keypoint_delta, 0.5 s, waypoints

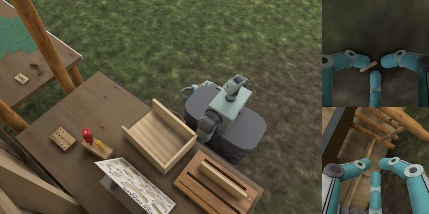R 204 1569 1089, -96 9 -25, 9 100 2, 16, tips 0 -16 147, 14 8 147, -13 8 147. L 182 2137 469, 1 99 -15, 36 -15 -92, 20, tips 0 18 132, 15 -9 132, -15 -9 132. Base. Camera 2141, 2 86 52, 100 -2 0

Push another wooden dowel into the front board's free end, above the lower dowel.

R500500500499496500500504501t500500500i500500500m500500500 L500504500501498495498500503t500500500i500500500m500500500
